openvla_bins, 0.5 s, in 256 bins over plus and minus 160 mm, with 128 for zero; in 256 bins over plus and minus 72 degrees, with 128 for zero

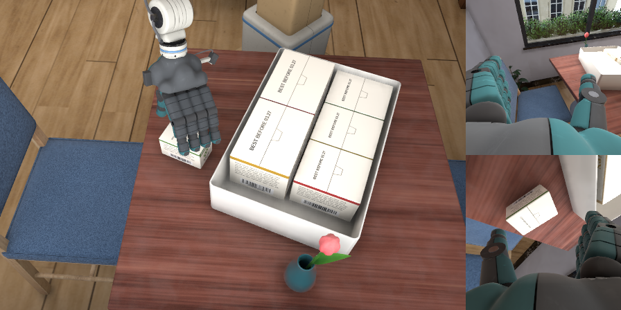R -130 -78 1031, 0 83 56, 58 46 -67, 156, tips 0 -96 180, 43 94 183, 14 94 183, -14 94 183, -43 94 183. L 818 -407 1086, -25 86 -45, -96 -18 20, 156, tips 0 97 180, 43 -93 183, 14 -93 183, -14 -93 183, -43 -93 183. Camera 952, 1 -56 -83

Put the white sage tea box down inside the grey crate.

128 130 125 119 87 110 255 128 128 128 128 128 128 128 128 128 128 128 128 128 128 128 128 128 128 128 128 128 255 128 128 128 128 128 128 128 128 128 128 128 128 128 128 128
